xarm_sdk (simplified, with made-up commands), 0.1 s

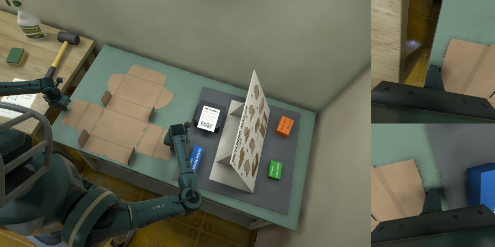R 489 -240 12, 0 -1 -100, 17 -98 1, 0. L 381 361 12, 1 1 -100, 18 -98 0, 0. Base. Camera 82 -461 1262, 40 18 -90, 51 -86 5
right.set_servo_cartesian([489.2, -240.5, 11.9, 179.6, 0.4, 10.1])
right.set_gripper_position(0)
left.set_servo_cartesian([381.0, 360.9, 12.0, -179.8, -0.6, 10.5])
left.set_gripper_position(0)
base.move(0.0, 0.0, 0.0)

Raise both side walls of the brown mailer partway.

right.set_servo_cartesian([493.1, -235.7, 11.9, 179.8, 0.5, 10.4])
left.set_servo_cartesian([380.4, 356.7, 12.5, -179.5, -0.3, 11.0])
base.move(-0.1, -0.1, 0.0)
